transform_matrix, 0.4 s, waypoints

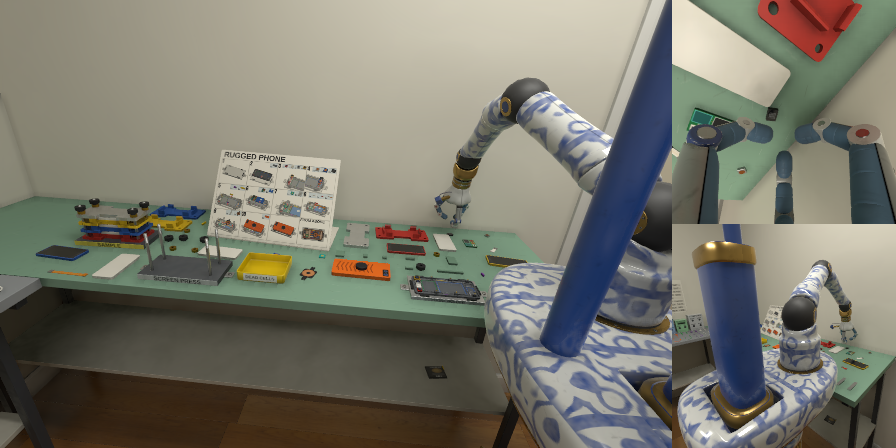R 673 118 58, 25 -1 -97, 97 6 25, 26, tips 0 -21 133, 18 11 133, -18 11 133. Base. Camera -466 471 504, 92 5 -40, 8 -100 5
matrix: -0.055 0.967 0.247 0.673 0.998 0.060 -0.011 0.118 -0.026 0.246 -0.969 0.058; gripper: 0.026; thumb: 0.000 -0.021 0.133; index: 0.018 0.011 0.133; middle: -0.018 0.011 0.133
base: 0.000 0.000 0.000

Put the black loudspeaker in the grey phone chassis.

matrix: -0.296 0.955 0.020 0.646 0.955 0.296 -0.010 0.109 -0.015 0.016 -1.000 0.052; index: 0.019 0.011 0.133
